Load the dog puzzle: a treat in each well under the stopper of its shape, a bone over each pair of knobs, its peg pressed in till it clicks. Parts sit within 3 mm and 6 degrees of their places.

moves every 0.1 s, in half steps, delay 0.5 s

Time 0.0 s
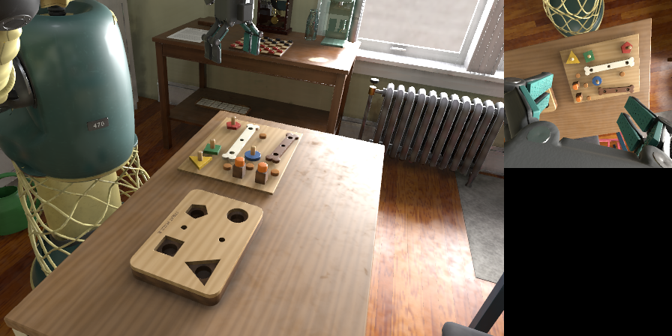C534 R495573485500600501573499568112e413526399

hold
B500500506
B500500520
R501500502 B500500537
B500500551
R501500504 B500500559
R501500504 B500500558
B500500549
B500500536
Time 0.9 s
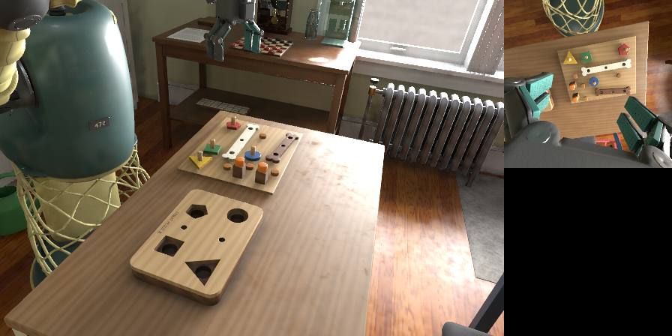C534 R498573496500600501567499574112e420526401

B500500518
R499500496
hold
R500500498
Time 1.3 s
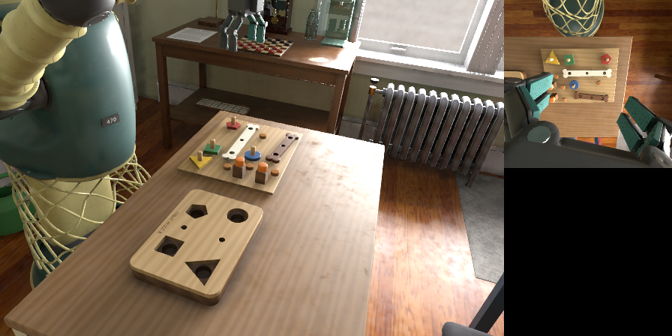C534 R501573516500600500556500583112e441526413

hold
hold
R505518491500498500500
R512538482500496500460
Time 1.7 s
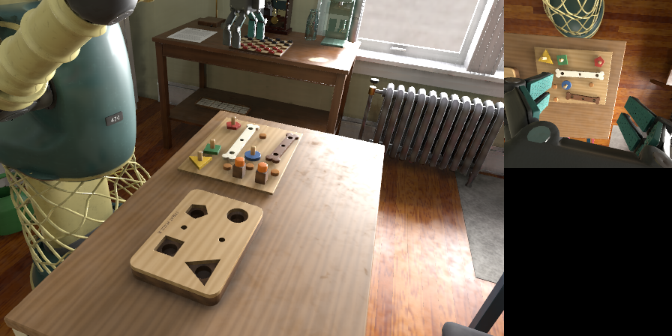C534 R502573520500600501553500585112e444526415

R519556473500494500460
R524570467500492500460
R526578465500492500460
R526580463500492500472
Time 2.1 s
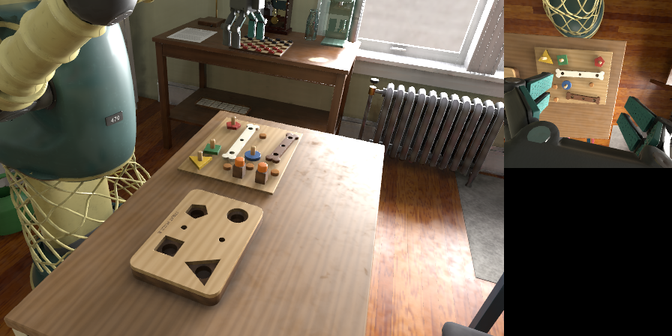C534 R502576518500600500552500585112e444527414

R524576463500492500500
R522570467500492500500
R519560473498494500500
R516548480498496498500
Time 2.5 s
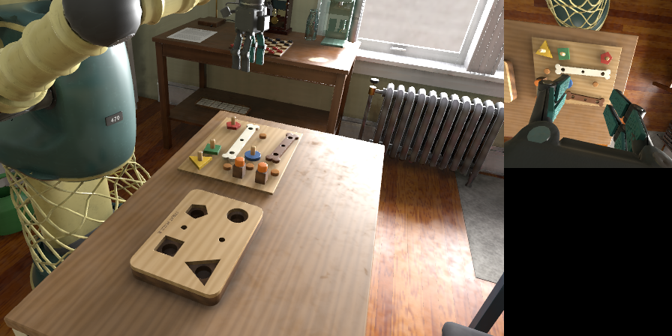C534 R508592511500600501547500588046e447536408

R510534485500496498500
R506522487
R503510494
hold
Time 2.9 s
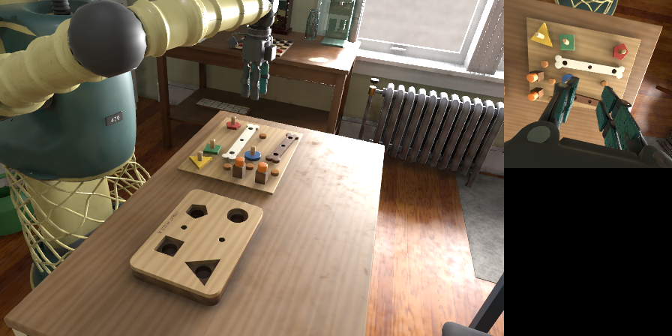C534 R512605505499600500543500590042e449545403

R500498504
hold
R500500500
hold
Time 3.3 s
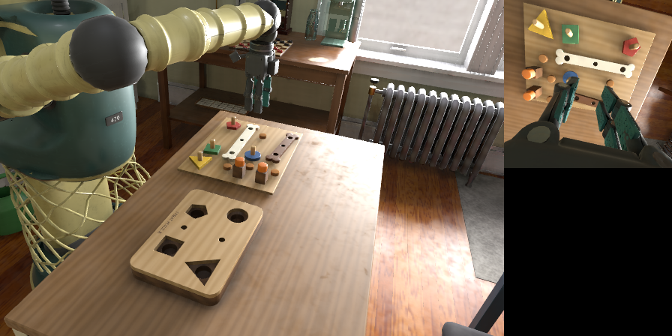C534 R513611502500600500541500591042e449548400

R503496510
R512490529
R521496552
R527516567
R526544561
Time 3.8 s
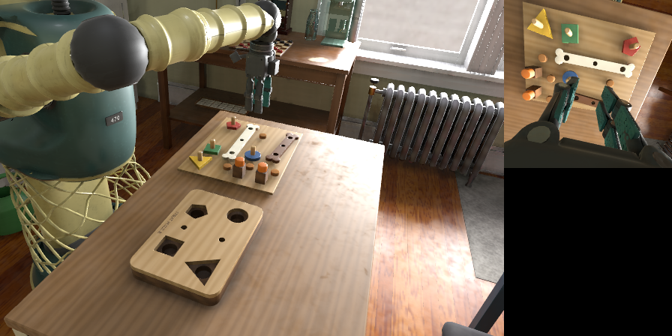C534 R513611502500600500541500591042e449548401

R517572542
R509580521
R503574512502498498500
R501556506
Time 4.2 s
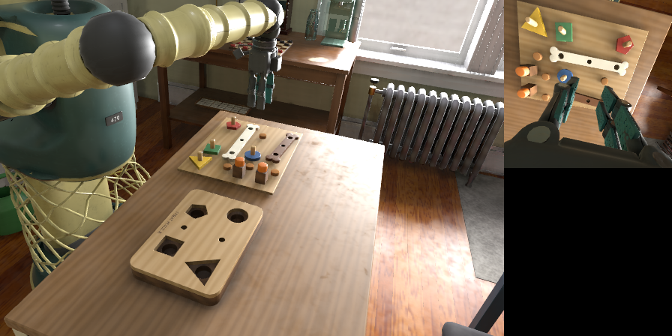C534 R518611512500600500541500591042e455548410

R500538502
R500522500
hold
hold
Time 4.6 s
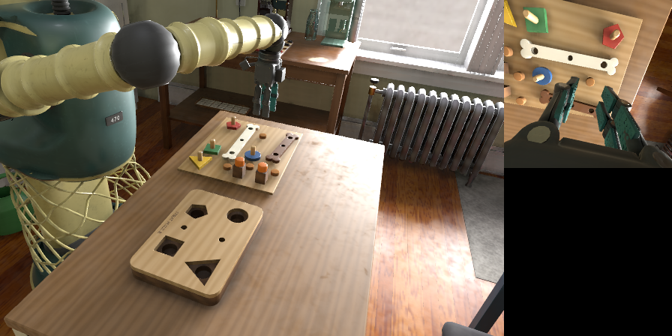C534 R520627519500600500541500591042e461555415

hold
R500500498
hold
R500500498
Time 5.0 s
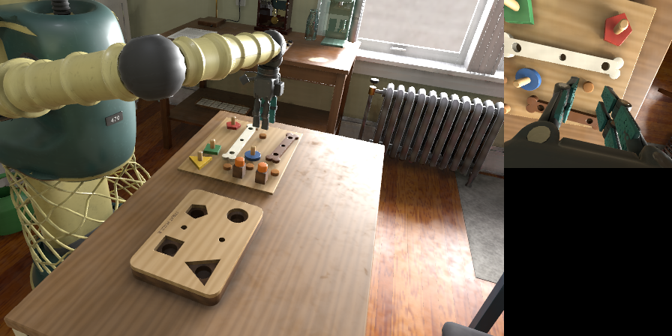C534 R520633519500600501540499592042e462558415

R500500498
hold
hold
hold
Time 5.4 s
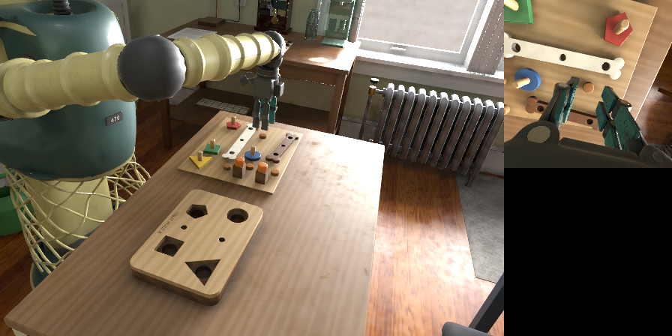C534 R520632519501600501540499592042e462558415

R500516502
R500534502
R500540504
R500536502
R500528502
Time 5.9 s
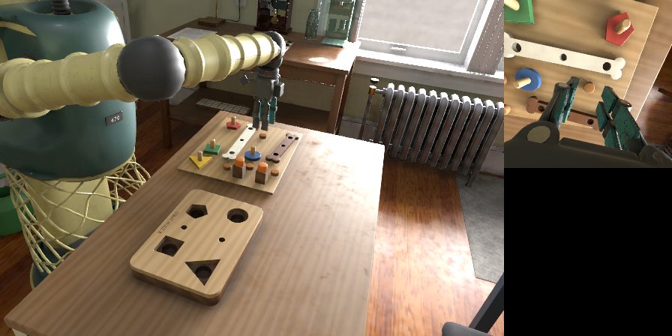C534 R520633519501600501540499592042e462558414

R500518500
R500508500
hold
R500500500500500500470
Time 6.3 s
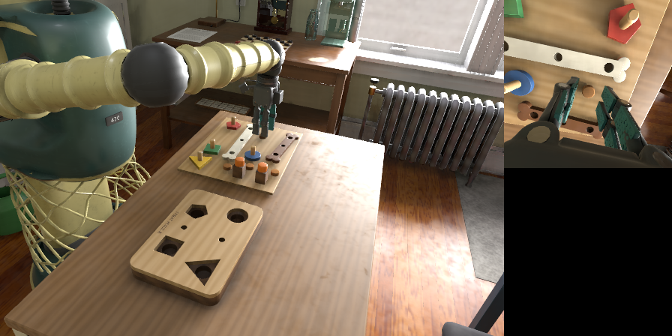C534 R520641519500600501540499591042e464562415

hold
hold
hold
hold
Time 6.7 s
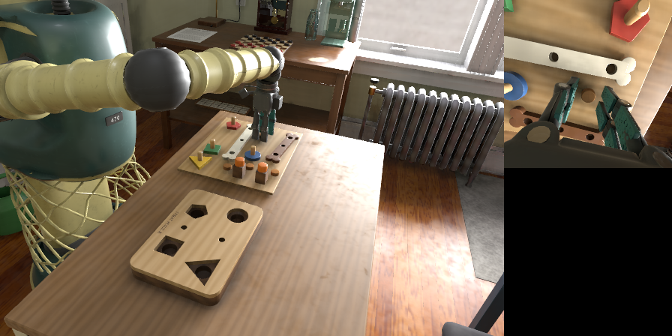C534 R520643519501600501540499591042e464563415

hold
hold
R500498502500500500490
hold
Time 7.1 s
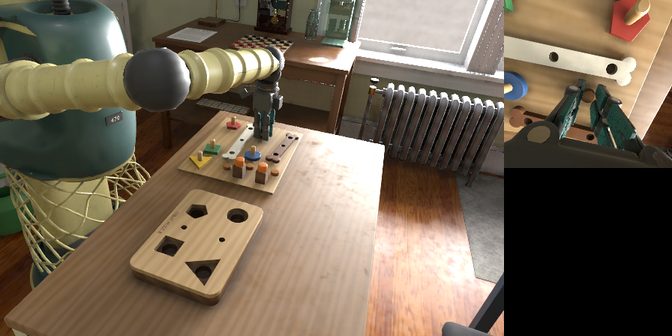C534 R520643519500600501540499591020e464563415

R498500502
R498500502
hold
hold
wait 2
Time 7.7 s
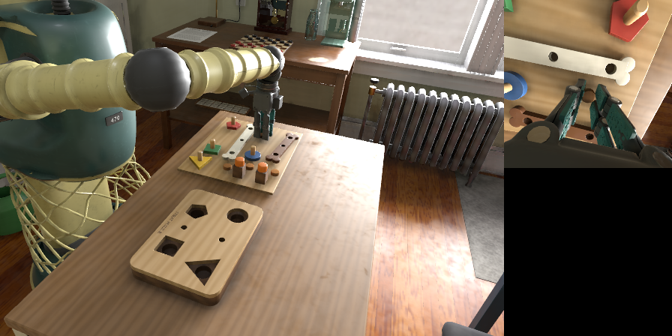C534 R520643519500600501540499591020e464563415

R500476498
R499450490
R494430470
R488424451
R485436427
R481456410
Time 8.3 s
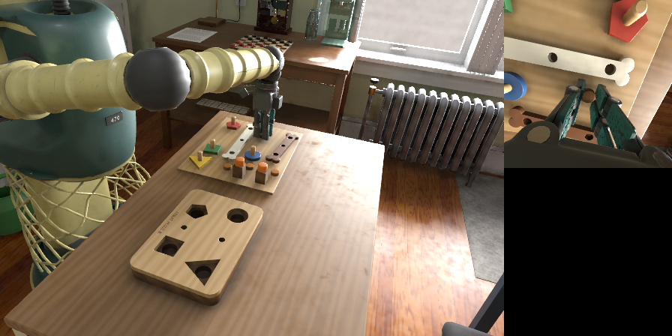C534 R520641519500600501540499591020e464562415

R479474400
R479484396
R477492396
R477498396
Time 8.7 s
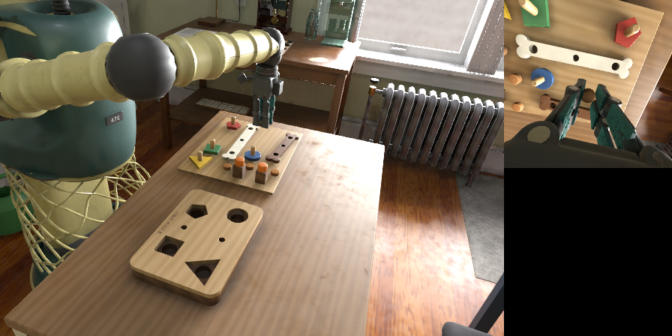C534 R518625506501600501540499591020e456555406

R479502394
R478502392
R479500394
R477500396
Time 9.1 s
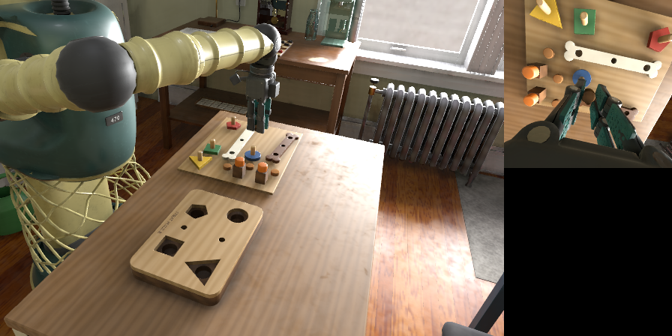C534 R513622486501600501540499591020e443554388

R477500396e430520442
R479500396
R479500396
R477500398
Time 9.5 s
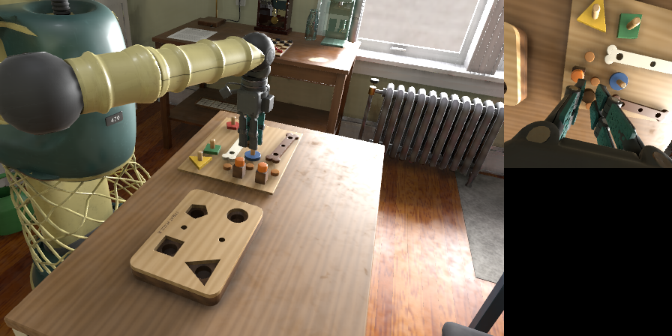C534 R508622462501600501540499592020e427557373

R477500398
R479500396
R479500396e433522466
R477500396
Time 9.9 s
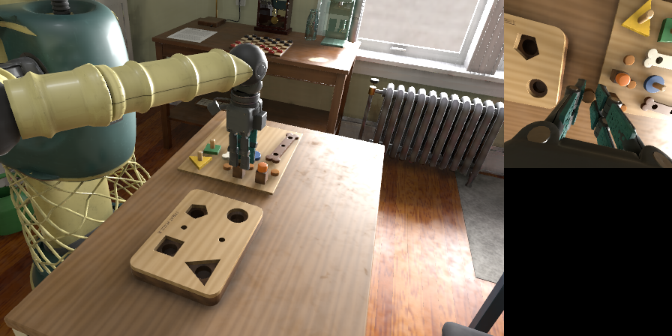C534 R502622436501600501540499591020e411561361

R479500396
R479500398
R479500400
R480502404
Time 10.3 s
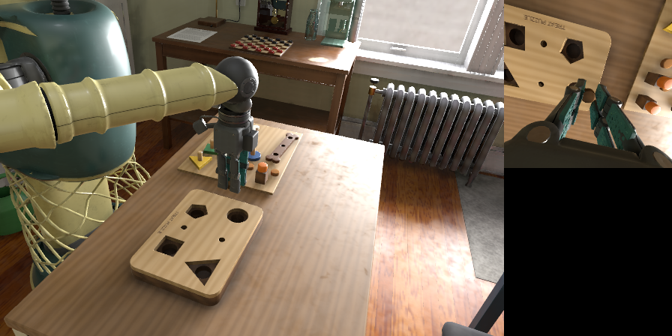C534 R498622416501600501540499592020e395565353

R482504418e458518487
R483506430500500500500e464520488
R487514445
R493522463
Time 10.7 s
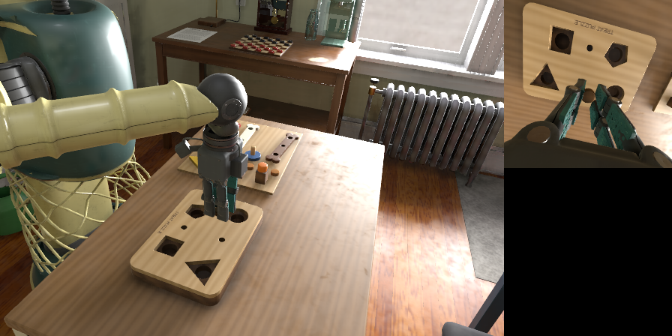C534 R493622393501600501540499591020e381568348

R498524484
R500520496
R500512500
R500504502
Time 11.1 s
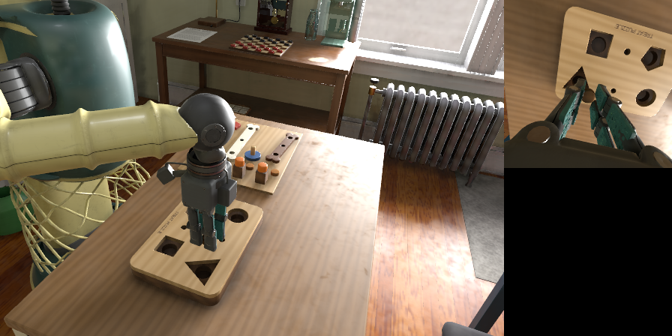C534 R489624376501600501540498591020e373572345

hold
hold
R500512502
R498524502
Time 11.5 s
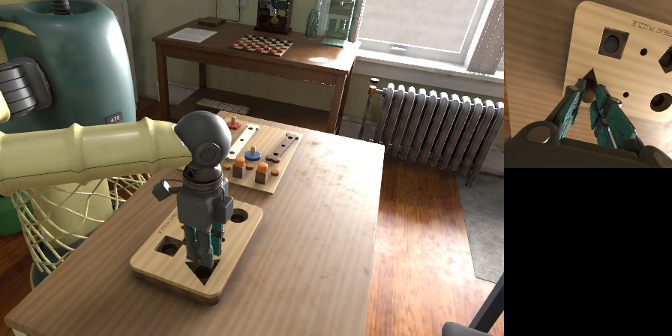C534 R489629374501600501540499592020e372574344

R496528500
R496524500498500500500
R498518502
R502512502
R502506500
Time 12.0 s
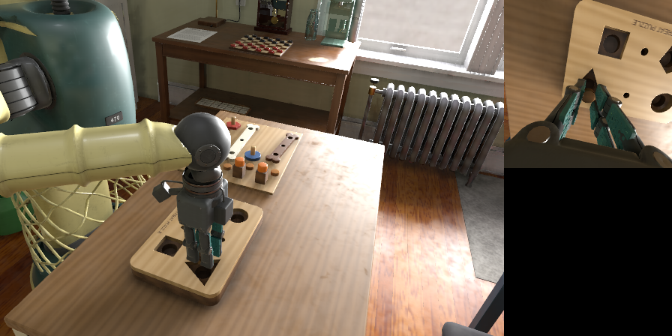C534 R489632374501600501540499592020e372575344

R500502500
hold
hold
R500500502500500500518
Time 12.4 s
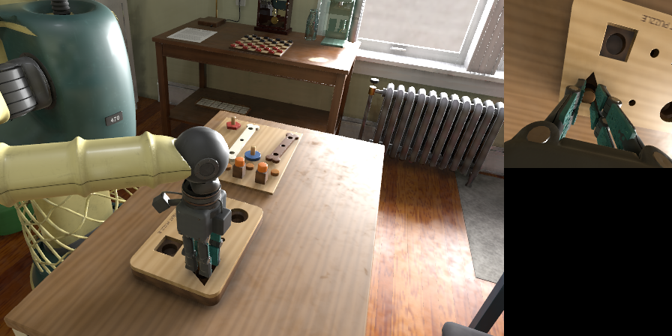C534 R488636374500600500540500592020e372576344

hold
hold
R500498500
R500494500500502500500
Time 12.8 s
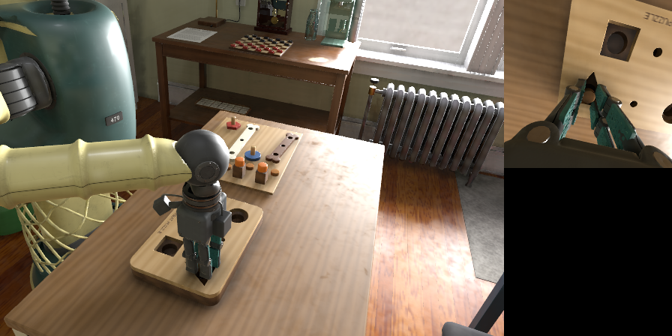C534 R488637374500600500540500592020e372576344

R500476502500508500500
R501454506500514500504
R506430517500522500500
R512416531500530500500e520464512
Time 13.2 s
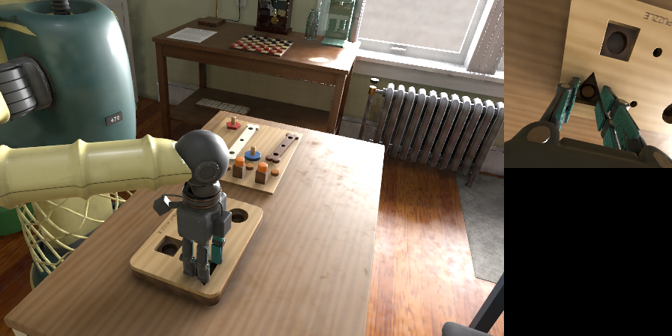C534 R488637374500600500540500592038e372576344

R520418548500534502500e532464514
R524432562500534502500
R531446573500534500500
R534458582500534500500
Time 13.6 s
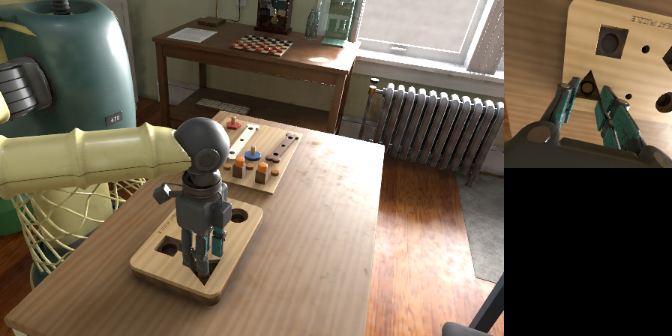C534 R489625377501600500553500585042e372572345

R537470588500536500500
R537480590500536500500
R538488592500534500500
R540492594502534500500e567478534
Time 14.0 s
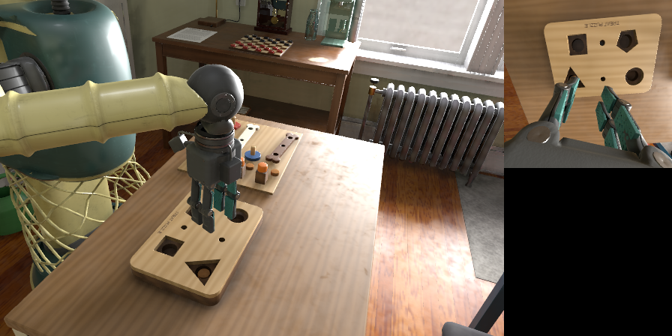C534 R494612388500600500571500571042e381563349

R540496594502534500500e565480536
R539500590500534500500e566478540
R538500592500534500500
R538500592502534498500
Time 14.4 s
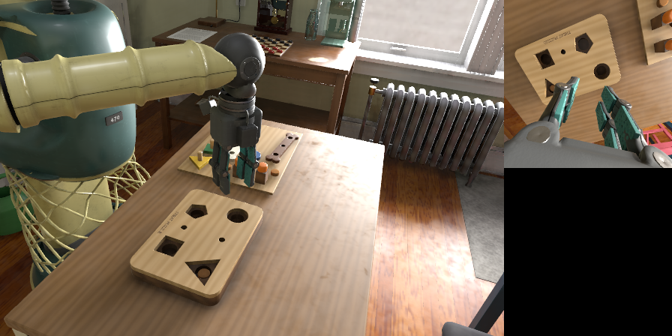C534 R503607408500600499587500549042e395555356

R537500590500534498500
R538500592500536498500
R540506594502536500500
R537514590502534500500
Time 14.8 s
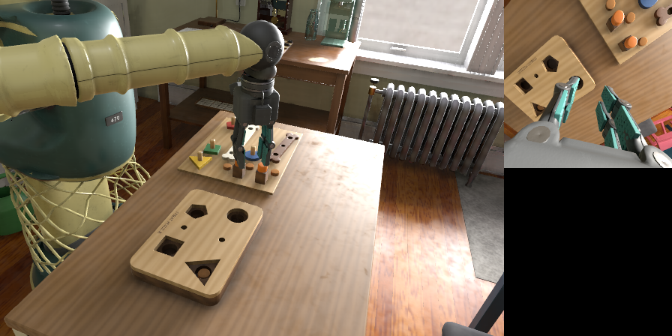C534 R511606429499600500597501524042e410549365

R535528582500534498500
R532544577500534498500
R525564557502532498500
R516578534502530498500e534528518
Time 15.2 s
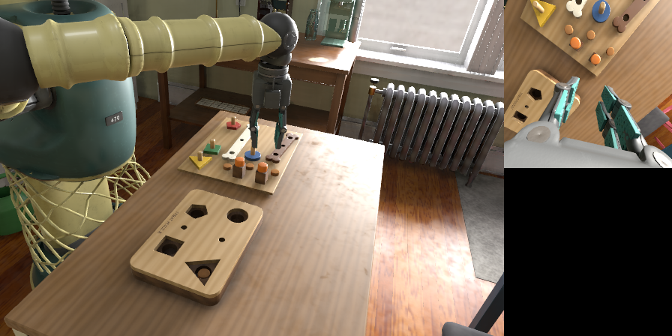C534 R520607449500600500600500496042e424544377

R506574515502518500500e523532503
R502564504500506500500e514528496
R500546500
R498530500
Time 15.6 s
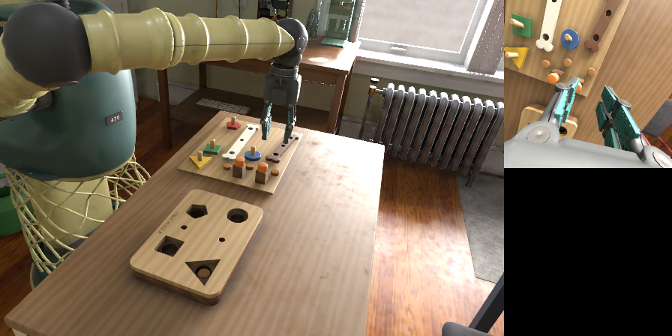C534 R527616466500600500596500471042e436543388

R500514500
hold
R500500498
hold
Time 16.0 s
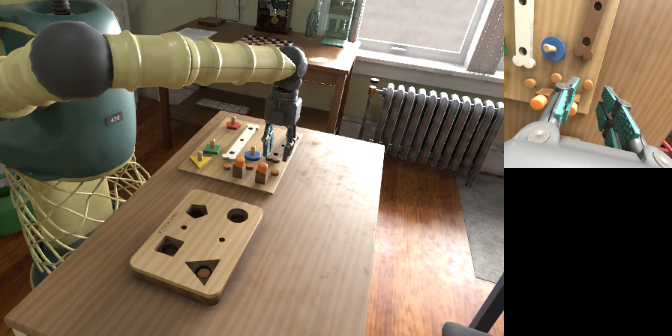C534 R528631468500600500593500462042e440549389

R498502498
R500518500500508500500
R500534500500514500500
R502540500500510500500
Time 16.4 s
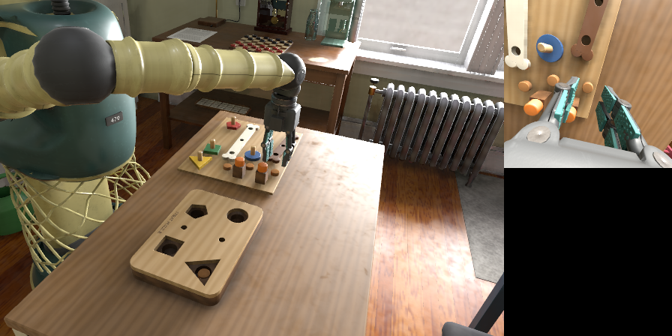C534 R528632467500600500593500463042e441550389

R502536500
R500526500
R500518500
R500508502
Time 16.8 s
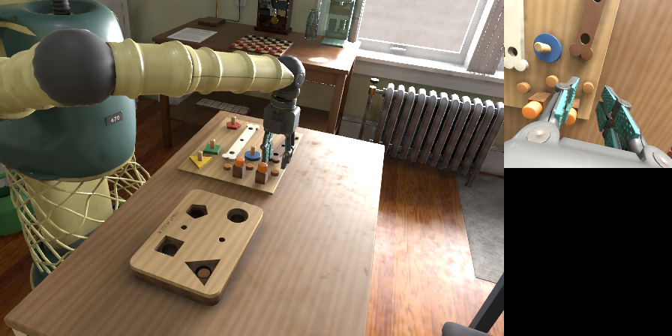C534 R528636467500600500591500458042e441552389

hold
R500500502500500500470
hold
hold
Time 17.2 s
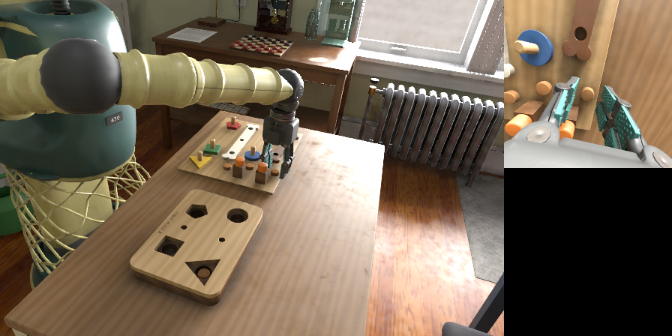C534 R528643467500600500590500456042e443554388

hold
hold
hold
R498476500
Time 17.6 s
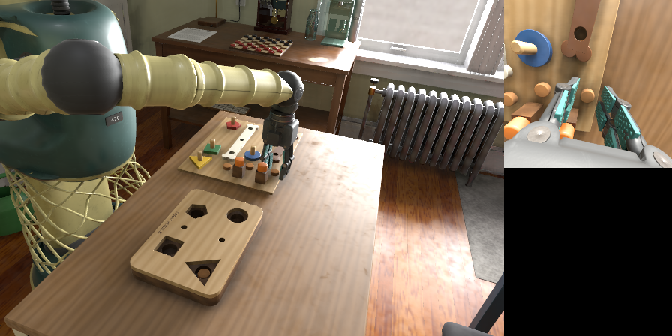C534 R528643467500600500590500456020e443554389

R498448500
R498422500
R495412495500500500500
R476432467
R454460435
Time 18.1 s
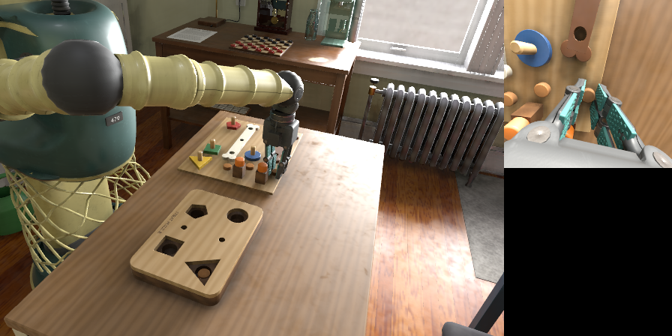C534 R528640467500600500590500456020e442554389

R441484419
R439496415
R437500417
R437502415
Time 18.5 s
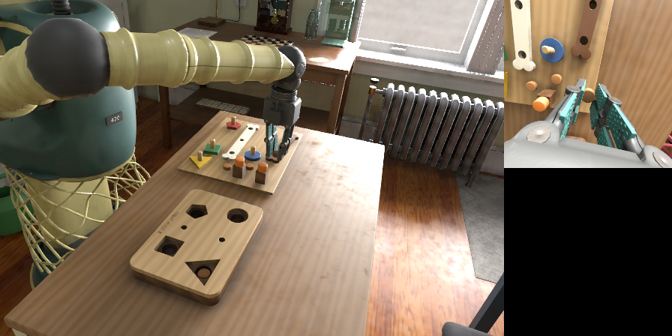C534 R526625464500600500590500456020e436546387

R437502413e416516440
R437500413
R437500415
R437500415
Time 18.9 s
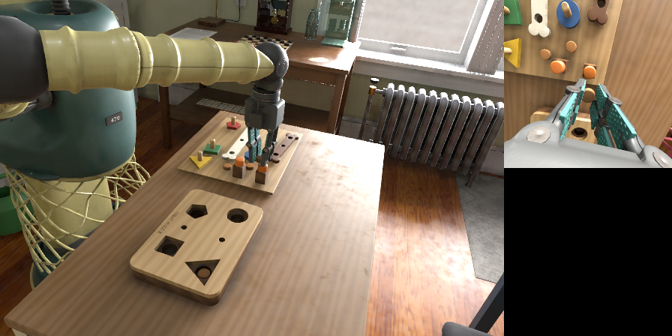C534 R512622446501600500590500456020e419545373

R437500415
R437500415
R439500415
R439504417e411530469
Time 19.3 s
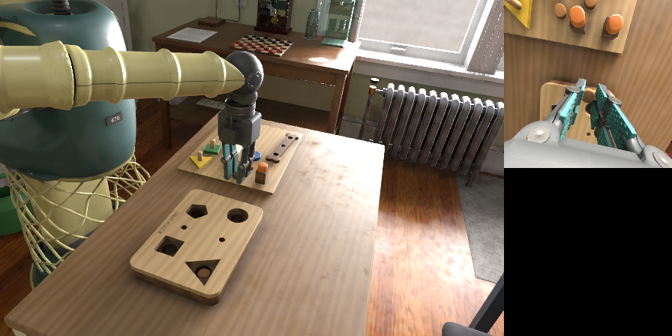C534 R497623425501600501590500456020e399548360

R442510423e418534472
R447518428
R454526439
R464536452
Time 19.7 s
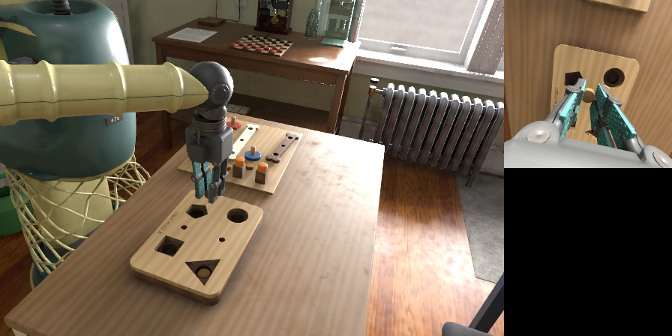C534 R483623406501600500590500456020e378552352

R480542470
R490540487
R498532496
R500522500
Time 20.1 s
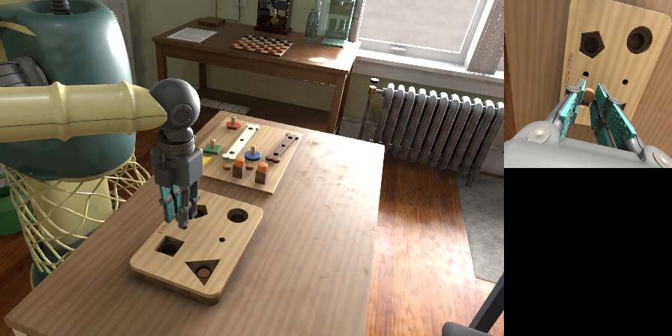C534 R471628391500600500590500456020e361560347

R500512502
hold
hold
R502498502
